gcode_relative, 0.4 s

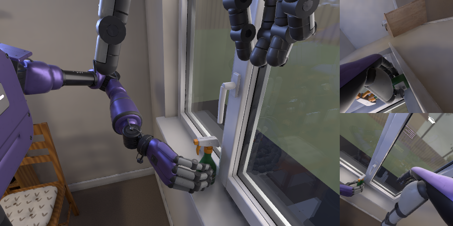R 522 -208 587, 0 0 -100, 100 0 0, 168, tips 26 -19 216, 37 182 218, 7 183 219, -22 184 213, -49 181 180. L 709 59 47, 95 -18 -25, 19 98 0, 50, tips 26 -43 218, 37 -119 220, 7 -118 219, -22 -115 213, -48 -121 191. Camera 432 -453 636, 24 85 -48, 96 -27 -1

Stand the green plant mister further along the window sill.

T2 G91 G1 X0.0 Y0.0 Z0.0 A0.0 B0.0 C0.0 S30.6
T2 M100 (thumb) 2.2 -23.9 -6.0
T2 M100 (index) -0.3 16.8 -3.4
T2 M100 (middle) 0.8 9.5 -2.0
T2 M100 (ring) -0.1 4.4 -0.6
T2 M100 (little) 0.0 4.4 0.0
